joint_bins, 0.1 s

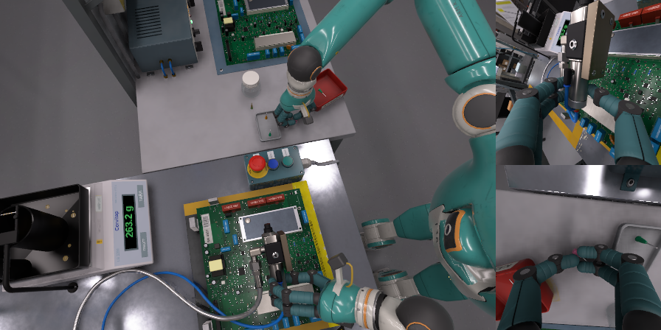R joints 58 109 -48 119 -80 71 -157, 383 -421 -16, -1 1 -100, 99 14 -1, 0, tips 0 -8 129, 12 7 130, -12 5 129. L joints 85 43 -47 129 33 -89 97, 526 -11 125, 75 -37 -55, -66 -31 -68, 22, tips 0 20 145, 12 -19 146, -12 -19 146. Torso joints 413. Camera 571 -29 737, -4 -35 -93, -98 19 -3

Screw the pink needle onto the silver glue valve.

128 128 128 128 128 128 128 0 128 128 128 128 128 128 128 128 128 131 124 124 125 124 121 130 15 128 128 128 128 128 128 128 128 128 128
